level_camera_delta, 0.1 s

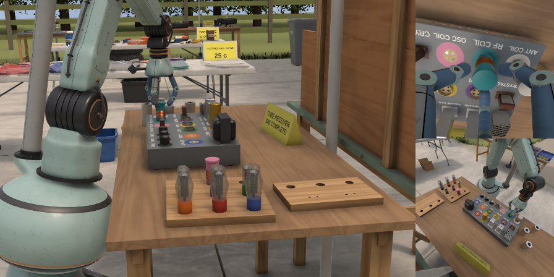R -166 329 1719, -1 100 0, 23 0 97, 43, tips 0 -30 146, 25 15 146, -26 15 146. Base. Camera 459, 0 26 97, 100 2 0

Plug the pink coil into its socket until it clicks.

R507473494500500500503t500500500i501501500m499501500 B500500500
